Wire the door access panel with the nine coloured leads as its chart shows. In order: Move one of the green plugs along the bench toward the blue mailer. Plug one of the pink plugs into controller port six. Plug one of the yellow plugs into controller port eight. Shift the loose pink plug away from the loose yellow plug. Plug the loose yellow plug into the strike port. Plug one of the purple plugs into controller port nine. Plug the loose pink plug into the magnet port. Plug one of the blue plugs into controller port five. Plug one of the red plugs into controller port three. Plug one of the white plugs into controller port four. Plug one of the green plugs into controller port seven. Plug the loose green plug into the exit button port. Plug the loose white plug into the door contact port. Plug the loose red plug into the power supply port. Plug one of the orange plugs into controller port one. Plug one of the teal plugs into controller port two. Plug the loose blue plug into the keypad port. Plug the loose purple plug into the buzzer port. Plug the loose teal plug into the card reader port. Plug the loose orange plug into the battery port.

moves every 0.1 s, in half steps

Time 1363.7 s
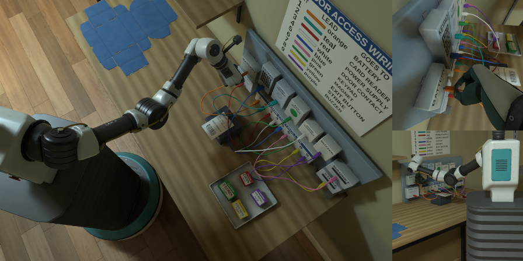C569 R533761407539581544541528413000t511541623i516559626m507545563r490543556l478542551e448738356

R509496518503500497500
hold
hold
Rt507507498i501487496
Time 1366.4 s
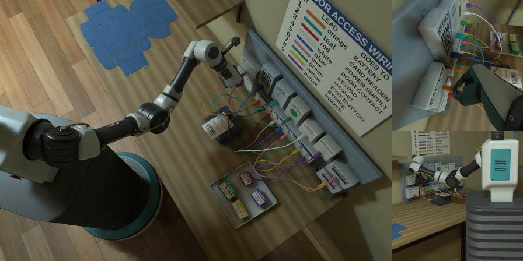C569 R533762406538580546544528415000t513539623i516556625m507544569r490541561l479540555e448741352

R501494504t503511496i502487495m500500497l501501498
R504494505500502500500t503514495i502485494m500500497r500500497l500500498
R505494507t504516494i503483493m500500497l500500498
Rt505518493i504481491m500500497r499501498l500500498
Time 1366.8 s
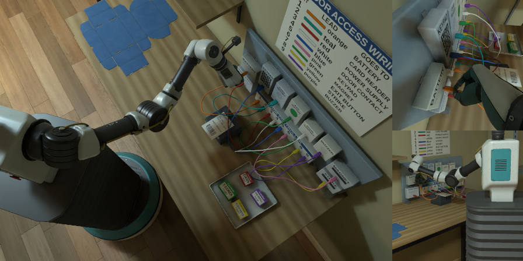C569 R533762407538581545542528414000t513540623i516556625m507544565r491541558l479541553e448740354

Rt505520492i504478490m500501498r499501498l500501498
Rt505521491m500501498
Rr500501499
hold
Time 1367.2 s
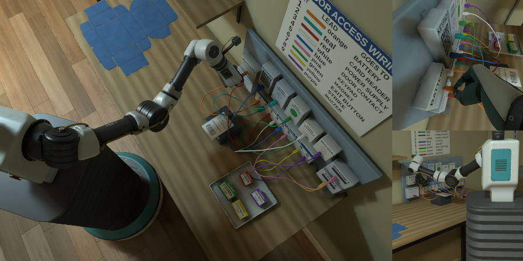C569 R533762407538581545542528414000t513541623i517556625m507545563r490542556l478542551e448740354

hold
R505492507i504476489
R505492509501500497500t505521491
R506492510i504475488
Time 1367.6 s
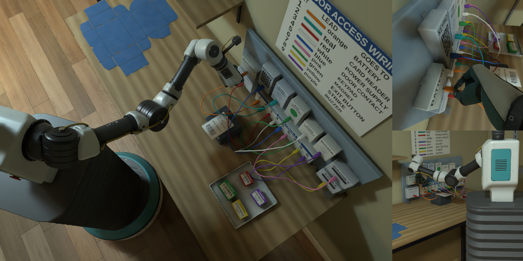C569 R533761407539581544542528413000t512542623i516556625m507545562r490542556l478542551e448740354

R507492512502502499500
R508492514
R510492515
R510496515
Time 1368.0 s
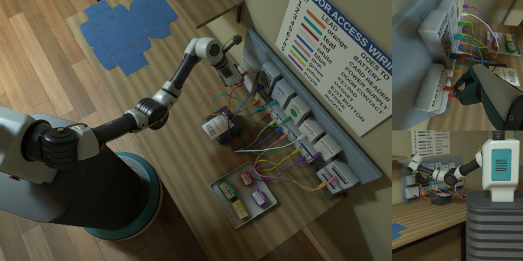C569 R533761407539581544540528413000t512542622i516557626m507545563r490542556l478542551e448738356

hold
R508496516
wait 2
Rt506519492i504475489
R507496519
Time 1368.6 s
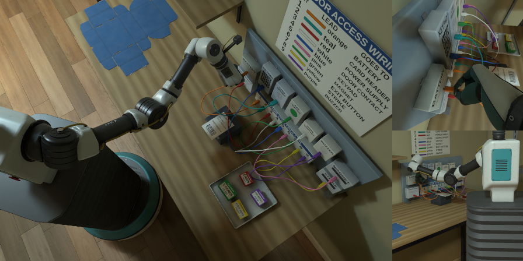C569 R533761407539581543540528413000t512543622i516558626m507545563r490542556l478542551e448738356

Rt506517493i504476490
R508496521
hold
hold
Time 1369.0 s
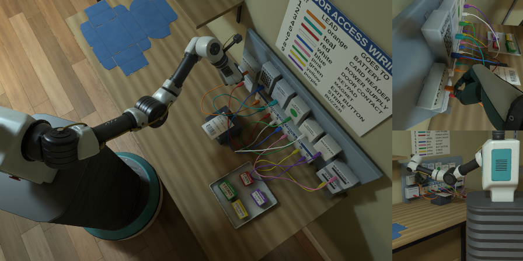C569 R534761408539581543540528413000t512543622i516558626m507545562r490542556l478542551e448737357

hold
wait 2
R504498509t505514495i504479492
R500500506t504512496i503481493
R500500504503496497500t503511496i502482493
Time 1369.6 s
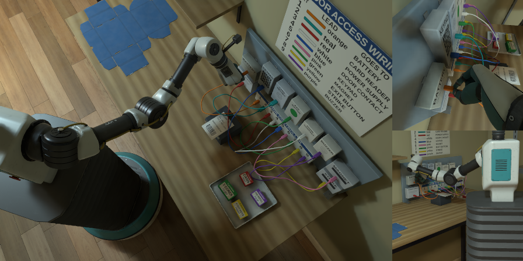C569 R533761408539581544540528413000t515542623i518557626m507545562r490542556l478542551e448738356

R499500503t502511496
R493502498500496500500t503510496i503484494
R493502498500496500500
R493500498t503510497i503485495
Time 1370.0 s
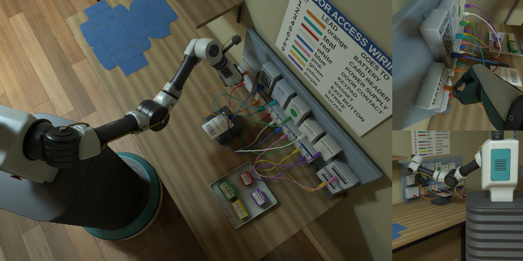C569 R533761407539580545542528414000t514541623i516557626m507545562r490542556l478542551e448740354

Ri502486495
Rt502510497
hold
hold
R497496499500500500500
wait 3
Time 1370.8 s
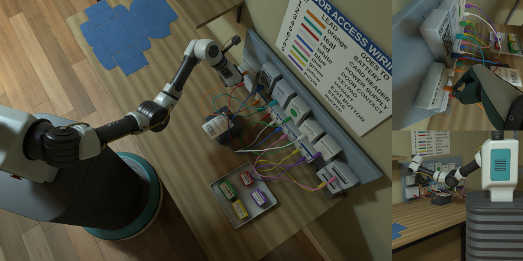C569 R533761407539580545543528414000t514541624i516556626m507545562r490542556l478542551e448740354

R497496499
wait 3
Rt502510496r500501500
Rt502504498i501493497m500500502r500499502l500499501
Rt501495500i500502499m500499504r500498507l501498506
Rt501489501i499508500m499499510r500498508l501498507
Rt501489501i499509500m499499506r500499507l500499506
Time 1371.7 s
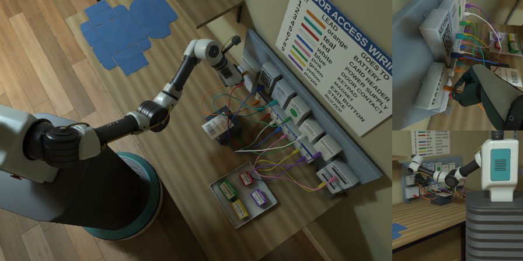C569 R533761407539580545543528414003t515534624i516560625m506544569r490540563l479539557e448740354

Rt501491500i499508500r500500504l500500504
Rt500497500i499503500m500500502l500500502
Ri500501500
R494492496m500500502
R486484491m500500502
